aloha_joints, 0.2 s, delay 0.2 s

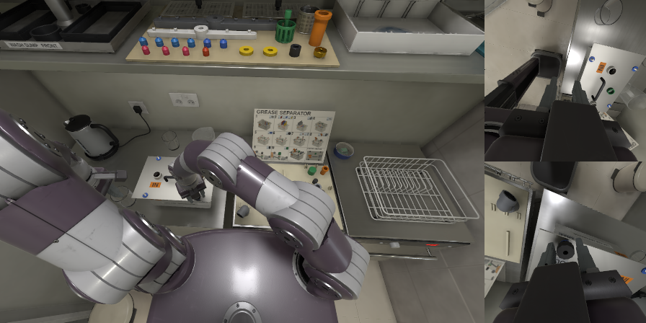R joints -57 44 24 75 0 37 -153, 314 198 185, 0 0 -100, -50 87 0, 41. L joints 53 -8 24 122 1 41 37, 219 399 357, 1 0 -100, 100 0 1, 32. Torso joints 938. Base. Camera 12 5 902, 56 1 -83, 3 -100 0
[0.925, -0.139, 0.423, 2.133, 0.009, 0.720, 0.643, 0.34, -0.989, 0.768, 0.414, 1.308, 0.001, 0.654, -2.678, 0.44, 0.938, 0.000, 0.000, 0.000]

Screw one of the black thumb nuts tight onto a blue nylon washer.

[0.925, -0.139, 0.423, 2.133, 0.009, 0.720, 0.643, 0.34, -0.985, 0.765, 0.417, 1.311, 0.009, 0.647, -2.798, 0.44, 0.938, 0.000, 0.000, 0.000]
